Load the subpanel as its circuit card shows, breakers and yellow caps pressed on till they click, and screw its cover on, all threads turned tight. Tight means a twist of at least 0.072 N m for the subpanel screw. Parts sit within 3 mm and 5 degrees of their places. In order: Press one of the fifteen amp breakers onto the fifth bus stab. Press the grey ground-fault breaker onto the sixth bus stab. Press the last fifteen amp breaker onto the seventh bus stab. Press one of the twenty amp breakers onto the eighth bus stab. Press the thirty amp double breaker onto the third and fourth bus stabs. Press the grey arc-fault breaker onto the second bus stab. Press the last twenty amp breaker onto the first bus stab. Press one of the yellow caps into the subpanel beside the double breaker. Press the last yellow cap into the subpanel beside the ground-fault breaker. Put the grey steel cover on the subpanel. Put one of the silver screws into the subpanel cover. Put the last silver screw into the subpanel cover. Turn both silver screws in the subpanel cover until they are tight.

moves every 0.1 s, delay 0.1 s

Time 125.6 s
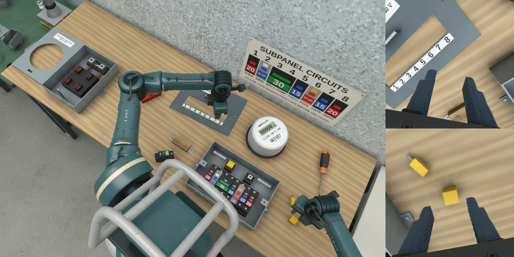C566 R598773284500600500575499434045e601694214 L524760386500600499508499400036e449708380

L500500500
hold
R500501500
R500506499e500499501
R499513498
R498521497
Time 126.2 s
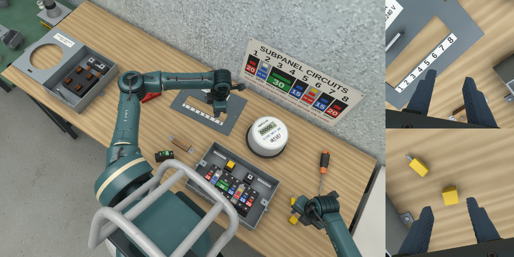C566 R598775284500600500575500434045e601694214 L524760386500600500508500400036e449707380

R497529496
R498529497
R499525499
R500518500
R500512499
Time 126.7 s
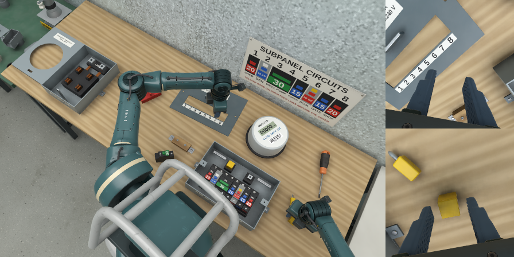C566 R597788283500600500575499433045e602701216 L524760386500600500508500400036e449707380

R500506500
hold
hold
R500499500500500500460
R500499500500500500460
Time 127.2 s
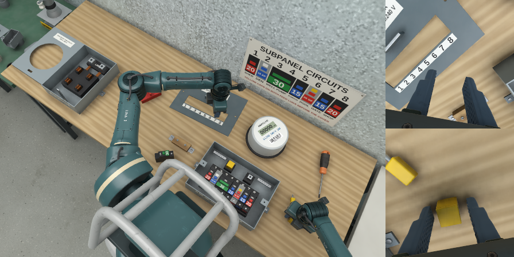C566 R597791283500600500575500434045e602702217 L524760386500600500508500400036e449707380

R500500500500500500460
R500500500
hold
hold
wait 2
R500492500
